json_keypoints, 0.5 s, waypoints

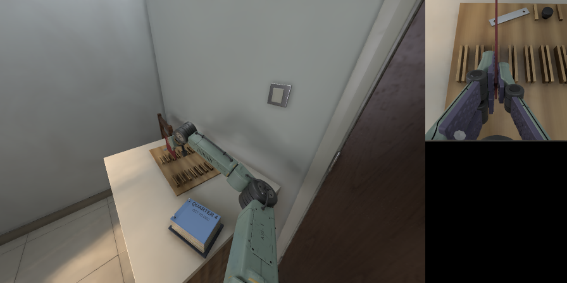R 866 367 130, 51 56 -65, 74 -67 0, 2. Base. Camera 245 18 552, 85 17 -50, 20 -98 0
{"arm": {"points": [804.4, 300.0, 207.9, 857.6, 374.4, 129.5, 873.8, 359.7, 129.5]}, "base": [0.0, 0.0, 0.000]}

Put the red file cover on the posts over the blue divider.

{"arm": {"points": [803.8, 299.4, 310.4, 857.8, 373.2, 232.1, 872.6, 359.6, 232.1]}}
